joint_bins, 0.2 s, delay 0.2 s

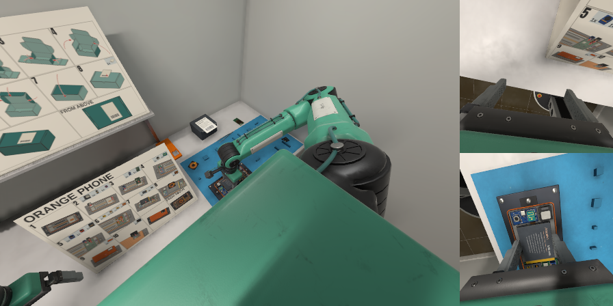R joints 58 63 -98 131 54 -73 -14, 351 -264 31, 0 0 -100, 100 -3 0, 57. L joints 21 71 -35 137 69 -94 56, 365 333 154, 0 0 -100, 2 -100 0, 110. Torso joints 708. Base. Head -42 53. Camera 108 -49 689, 44 -40 -80, -67 -75 0

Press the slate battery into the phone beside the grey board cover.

128 128 128 128 128 128 128 110 128 128 128 128 128 128 128 255 128 128 128 128 128 128
